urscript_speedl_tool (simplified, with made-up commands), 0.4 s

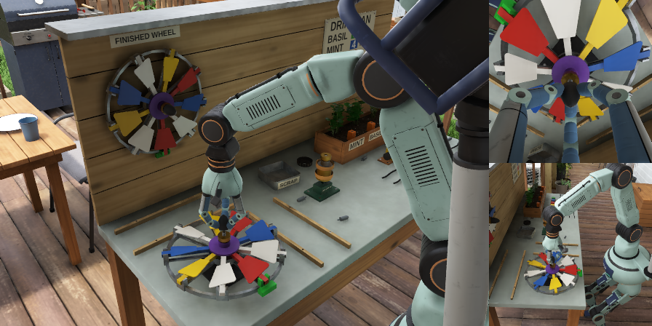R -48 614 811, 1 100 0, -81 1 58, 20, tips 0 -18 145, 16 9 145, -15 9 145. Base. Camera 1607, 0 49 87, 100 0 0

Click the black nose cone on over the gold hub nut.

speedl(in_tool([0.002, -0.002, 0.003, 0.00, 0.00, 0.00]), a=5)
rq_move(246)
set_thumb([0.000, -0.022, 0.022])
set_index([0.022, 0.011, 0.032])
set_middle([-0.020, 0.011, 0.034])
set_base([0.000, 0.000, 0.000])
